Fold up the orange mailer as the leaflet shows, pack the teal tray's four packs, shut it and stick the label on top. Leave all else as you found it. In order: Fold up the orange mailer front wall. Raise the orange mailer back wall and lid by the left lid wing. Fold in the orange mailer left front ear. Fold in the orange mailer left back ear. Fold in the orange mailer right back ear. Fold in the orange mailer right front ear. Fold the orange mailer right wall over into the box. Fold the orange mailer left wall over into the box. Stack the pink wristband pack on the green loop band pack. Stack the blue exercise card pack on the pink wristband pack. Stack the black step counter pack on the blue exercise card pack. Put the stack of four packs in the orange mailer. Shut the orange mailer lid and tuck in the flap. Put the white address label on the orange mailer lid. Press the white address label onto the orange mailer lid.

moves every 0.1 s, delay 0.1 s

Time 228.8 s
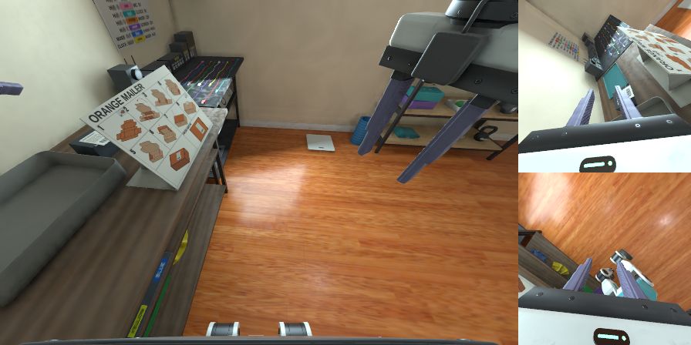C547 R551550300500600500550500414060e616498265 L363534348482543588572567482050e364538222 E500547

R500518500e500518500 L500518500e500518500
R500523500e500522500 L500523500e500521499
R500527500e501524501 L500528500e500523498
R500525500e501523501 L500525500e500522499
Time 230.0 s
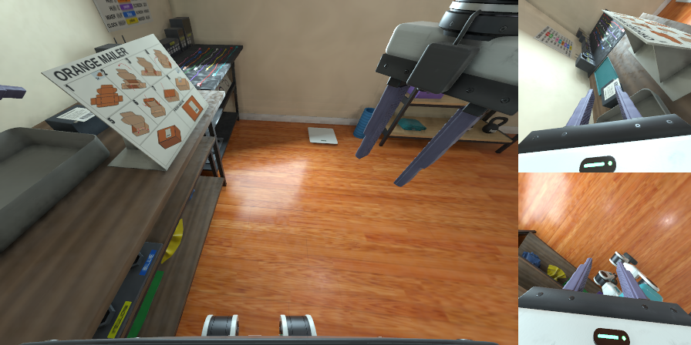C547 R551552300500600500550500414060e616497265 L363536348482543588572567482050e364537221 E500547

R500506500e499510499 L500507500e500512503
hold
hold
L500501500
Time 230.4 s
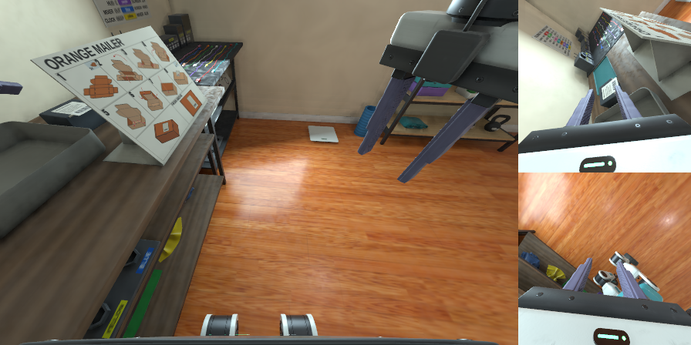C547 R551550300500600500550500414060e616498265 L363534348482543588572567482050e364538222 E500547

hold
L500501500
L499506504
L497513510
L496522518500499500500
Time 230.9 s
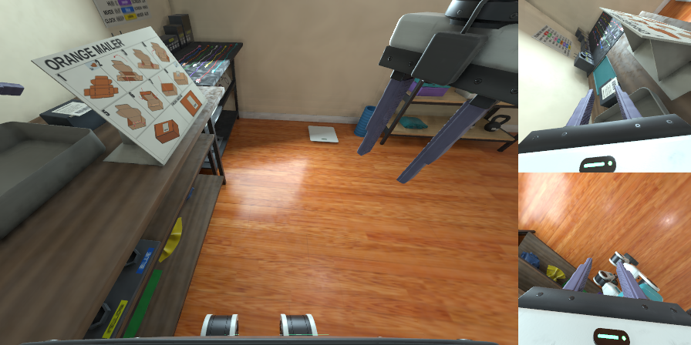C547 R551550300500600500550500414060e616498265 L363535349482543588572567482050e363538222 E500547

L495529524500498500500
L494533526
L493533526501498500500
L493531526
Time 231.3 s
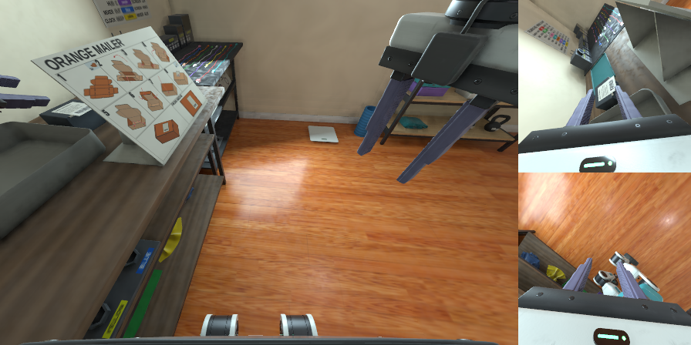C547 R551550300500600500550500414060e616498265 L361547358481544588572567483050e364536227 E500547

L494529527
L495523522
L497514515
L498506507
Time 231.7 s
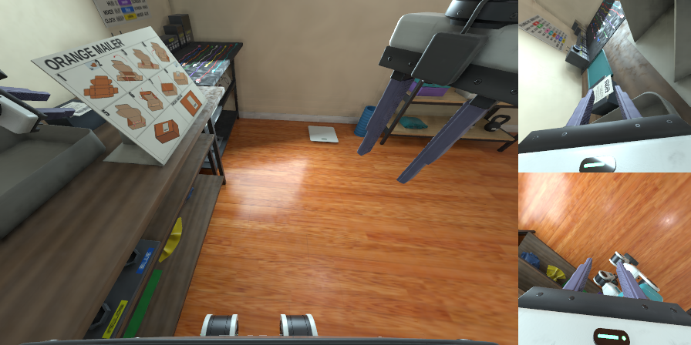C547 R551550300500600500550500414060e616498265 L358559369480543588573567484050e364536235 E500547

hold
hold
L500500500
hold
L499502504
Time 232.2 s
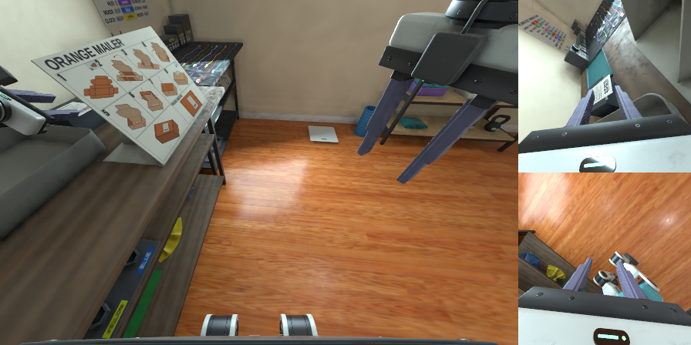C547 R551550300500600500550500414060e616498265 L358561371480543588573567484050e365536237 E500547

L496507513
L494512521500501500500
L493513525
L494512524
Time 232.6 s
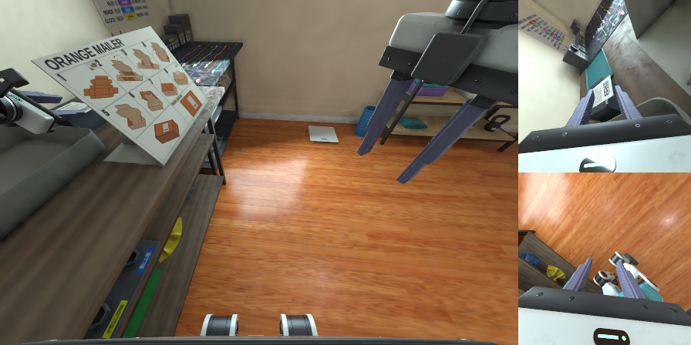C547 R551550300500600500550500414060e616498265 L356564377480543588573567484050e366535242 E500547

L495510520
L496508516
L497505511
L498504507
